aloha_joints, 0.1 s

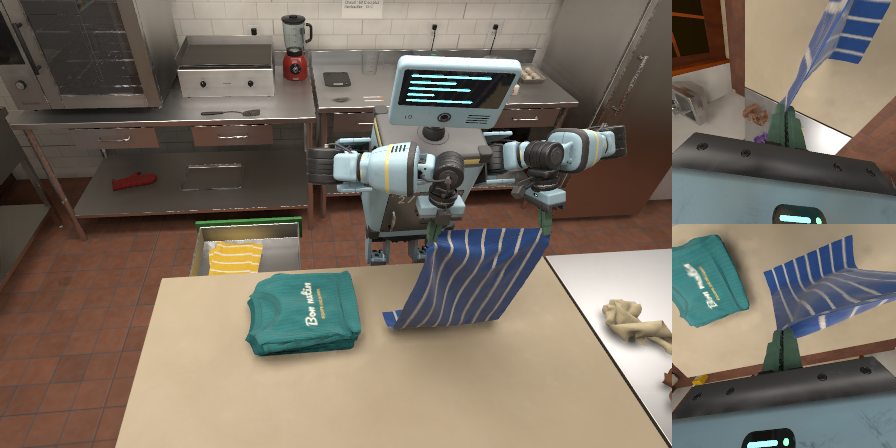R joints 139 26 -94 94 121 -99 71, 420 -98 1262, 2 -1 -100, 4 100 -1, 2. L joints 146 43 -99 114 -79 98 -21, 427 216 1268, 38 18 -91, -92 1 -38, 2. Torso joints 490. Base. Camera 1169 -465 2004, -74 11 -67, 12 99 3
[2.554, 0.751, -1.726, 1.991, -1.372, 1.713, -0.372, 0.02, 2.422, 0.447, -1.647, 1.635, 2.106, -1.721, 1.242, 0.02, 0.490, 0.000, 0.000, 0.000]

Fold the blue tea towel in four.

[2.512, 0.741, -1.748, 1.973, -1.428, 1.680, -0.379, 0.03, 2.391, 0.433, -1.672, 1.600, 2.058, -1.694, 1.196, 0.00, 0.490, 0.000, 0.000, 0.000]
